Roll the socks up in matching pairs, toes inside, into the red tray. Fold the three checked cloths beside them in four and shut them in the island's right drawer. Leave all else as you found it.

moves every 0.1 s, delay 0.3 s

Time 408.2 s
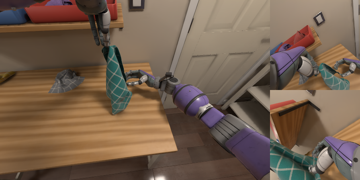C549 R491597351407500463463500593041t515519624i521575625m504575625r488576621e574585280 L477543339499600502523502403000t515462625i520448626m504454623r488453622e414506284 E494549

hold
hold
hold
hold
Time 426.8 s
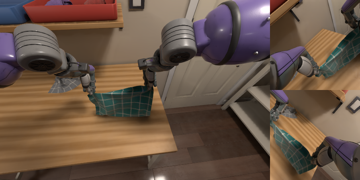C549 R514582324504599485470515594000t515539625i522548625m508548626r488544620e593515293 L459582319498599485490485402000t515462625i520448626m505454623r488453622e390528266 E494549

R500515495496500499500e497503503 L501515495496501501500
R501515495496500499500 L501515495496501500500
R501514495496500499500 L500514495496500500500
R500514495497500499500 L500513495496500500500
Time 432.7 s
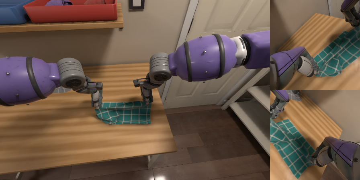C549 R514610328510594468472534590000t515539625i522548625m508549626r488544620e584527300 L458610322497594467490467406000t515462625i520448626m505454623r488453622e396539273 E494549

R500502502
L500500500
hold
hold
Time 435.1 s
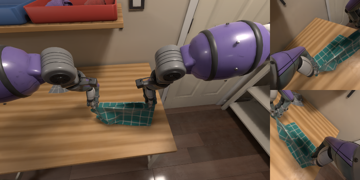C549 R516595314510595469471532590000t515539625i522548625m508549626r488544620e590519296 L459595312497595468490468406000t515462625i520448626m505454623r488453622e391532268 E494549

R502494484497500499500 L502495483498500500500
R502500482497500499500e500496499 L502500482497500500500
R502504481497500499500 L502504481496500500500
R502505481496499499500 L501504481496500501500e498498498
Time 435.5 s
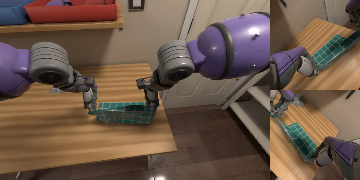C549 R516590308510594467472534590000t515539625i522548625m508549626r488544620e592517295 L460590306496594466490466407000t515462625i520448626m505454623r488453622e390531267 E494549

R502504480496500499500 L501504481496500501500
R502505481497500499500 L502505482497500500500
R502509484497500499500 L502509483497500500500
R501513487497500499500 L501513486497501500500
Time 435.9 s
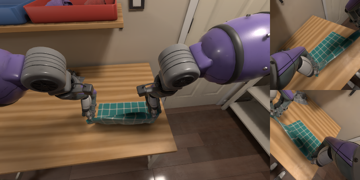C549 R517591300511592463472539588000t515539625i522548625m508549626r488544620e592517294 L460591298496592462490461408000t515462625i520448626m505454623r488453622e389530266 E494549

R501514488497500499500 L501515489496500500500
R501515488496499498500 L501516489496500500500
R501515489 L501515489497500501500
R501514490497500499500 L501514489497500501500
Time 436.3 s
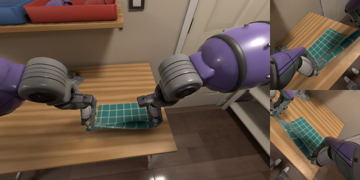C549 R518595293512591459473542586000t515539625i522548625m508549626r488544620e591520295 L461595291495591458490458410000t515462625i520448626m505454623r488453622e389533265 E494549

R501509493 L501509493
hold
hold
hold
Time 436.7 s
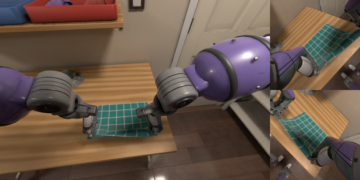C549 R518601288514588455473547584000t515540625i522548625m508549626r488544620e590523297 L462601286495588453491453412000t515462625i520448626m505454623r488453622e390536266 E494549

R501500500
R501500502e498495500 L499500501
R500501507e499497500 L498500505
R499501511e501500500 L497500509
R500501514 L497501511
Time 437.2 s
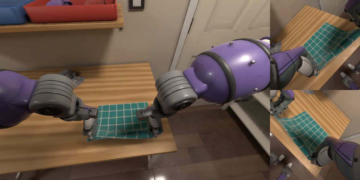C549 R518601288514588455473547584000t515540625i522548625m508549626r488544620e590522297 L462602286495588453491453412000t515462625i520448626m505454623r488453622e390536266 E494549

R500501514 L497502511
R500501514 L496501511
R500501514 L496501510
R500501514 L496501511
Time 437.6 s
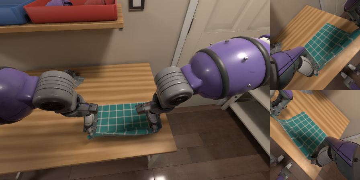C549 R518602293514588455473547584000t515540625i522548625m508549626r488544620e590523297 L461602290495588453491453412000t515462625i520448626m505454623r488453622e390536266 E494549

R500501515 L496501511
R500502515501500500500e498499501 L496501513
R500501516e498498501 L497501515501500500500
R500501516502499500500e498498501 L497501516502500500500
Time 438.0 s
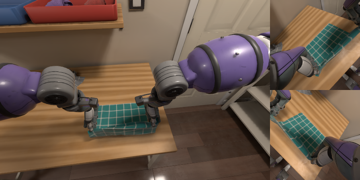C549 R517602299514588455473547584000t515540625i522548625m508549626r488544620e589523297 L460602295495588453491453412000t515462625i520448626m505454623r488453622e390536267 E494549

R500501516 L497500517502500500500
R500501516502500500500 L497500517502500500500e502496504
R500502516 L497501516502500500500
R500504516502500500500 L497504515502500500500
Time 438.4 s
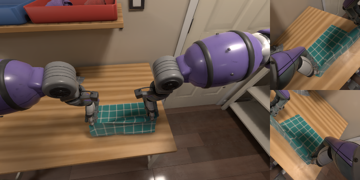C549 R517603306514589457473545585000t515540625i522548625m508549626r488544620e588522298 L459603301495589455491454411000t515462625i520448626m505454623r488453622e391536268 E494549

R499505517 L496505516502500500500
R499506517502500500500 L496506517502500500500
R500506516 L497506516
R500506516502499501500 L497507516502500500500
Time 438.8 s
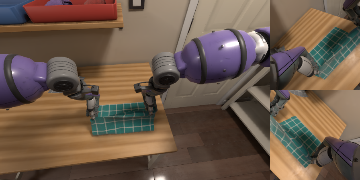C549 R516603312513590458473544586000t515540625i522548625m508549626r488544620e587523298 L458604308496590457490457410000t515462625i520448626m505454623r488453622e393536270 E494549

R500507516502499501500e496502502 L497507516
R500509514502500500500 L497509514502500500500
R500511513502500500500 L497511513502500500500
R500513513502500500500 L497513513502500501500
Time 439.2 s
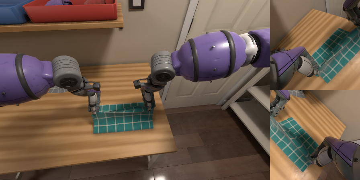C549 R515606319512591460472541587000t515540625i522548625m508549626r488544620e585525299 L458606314496591459490459409000t515462625i520448626m505454623r488453622e394537272 E494549

R500513514502500500500 L497513513502500501500
R501513513502500500500 L497513512502500500500
R501513512 L497513512502500500500
R500514511 L497514511
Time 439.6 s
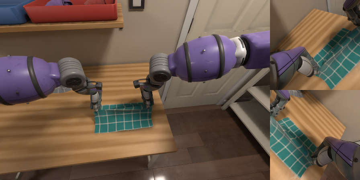C549 R515611324511592462472539588000t515539625i522548625m508549626r488544620e583527301 L457611320496592461490461409000t515462625i520448626m505454623r488453622e396539274 E494549

R500515511501500500500 L497515511
R501516511 L497516510
R501514509 L497514508
R501508505 L498508505
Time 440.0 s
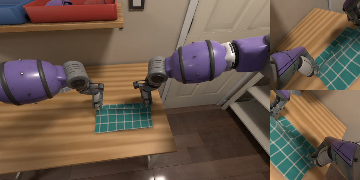C549 R514616329511592463472538588000t515539625i522548625m508549626r488544620e581531302 L457616324496593462490462408000t515462625i520448626m505454623r488453622e398542275 E494549

hold
hold
R501503501501500500500 L498503501501500500500e499498500
R501505502503501500500e500500500 L498505502503499500500
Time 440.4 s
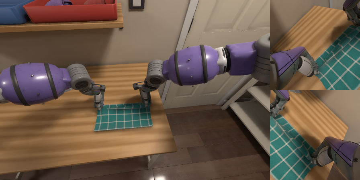C549 R514620331511593464472538588000t515539625i522548625m508549626r488544620e580533302 L457620327496593463490462408000t515462625i520448626m505454623r488453622e400544276 E494549

R501507502503501500500e499501500 L499506502503498500500
R500506503503501501500e500502500 L499506502503498500500
R500507502503502501500 L499507502503498500500
R500506502503502501500 L499506502503499500500
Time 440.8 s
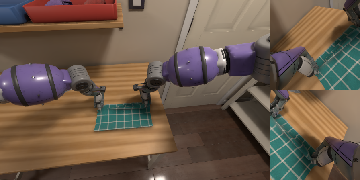C549 R514622332510594466473535590000t515539625i522548625m508549626r488544620e579534302 L457622328497594465491465407000t515462625i520448626m505454623r488453622e400544276 E494549

L499503502503499500500
R501502501501500500500
hold
hold
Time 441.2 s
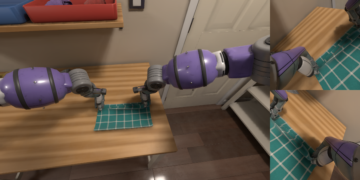C549 R513623333508595469474532591000t515539625i522548625m508549626r488544620e579535302 L457624328497595469493469405000t515462625i520448626m505454623r488453622e400545276 E494549

R500500501503500500500i497483492 L500500501503500500500t503469486
R500500502506500501500t502520491i498492496m496497496r499506501 L500499501505500499500t502479491i500511496m500497500r499494501
R500499503507500502500t500500497i499511501m497510499r499514502 L500498501507500499500t500499497i501495499m499484501r500487501
R500499503507500502500t500485499i500521501m498519500r499523502 L500498502507500499500t500514499i500484500m500480502r499479500
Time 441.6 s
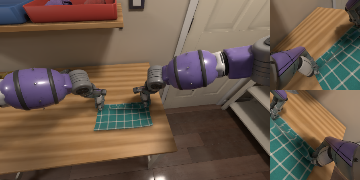C549 R513624333508595471474530592000t515539625i522548625m508549626r488544620e580535302 L457624329497596471493471405000t515462625i520448626m505454623r488453622e399546275 E494549

R499498503507500502500t500482500i499521500m499517500r500517501 L500498503507500500500t500520501i499483500m500486501r500484499
R499498502507500502500t500484501i500515499m499513500r501509499 L500498503507500500500i499486499m500489501r501490499
R499497502507500502500t500494501i500505500r501506500 L500498503508500499500t500506500r501495500
R499497503507500502500t500499500i500501500 L501498502508500499500t500501500i500499499
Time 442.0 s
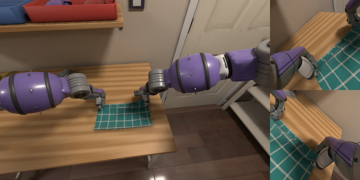C549 R513623335505598481474520594023t515528624i521566626m504565625r487565622e582536301 L457623330498598480493480402022t515472624i521434626m504435625r487433622e397546273 E494549

R499497503507500502500r500503500 L500497502507500499500r500499500
R499498502507500502500 L500497503507500500500
R499498502507500502500e505502497 L500497503507500500500
R500496503507500502500 L501496502507500499500
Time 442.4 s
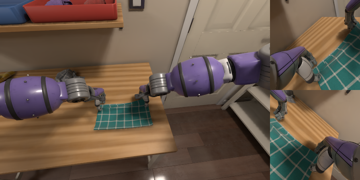C549 R513622336503600491473510596034t515522624i521571626m504571625r488571622e584538300 L457622331499600491493491401034t515478624i521429625m504429625r488429622e396548271 E494549

R500491502 L500492502
R500487502 L499487502
R499483503 L500483503
R499483503 L500483502e498489502
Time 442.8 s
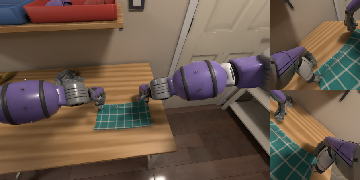C549 R513620338500600499473501596034t515523624i521571625m504572625r488571621e586539299 L457620333500600499493499400033t515478624i521429625m504429625r488429622e394549269 E494549

R500483502e502488500 L500483502e499488502
R500484502e501488500 L500484502
R500490501e501492500 L500490502
R500497500500500500500e500498500
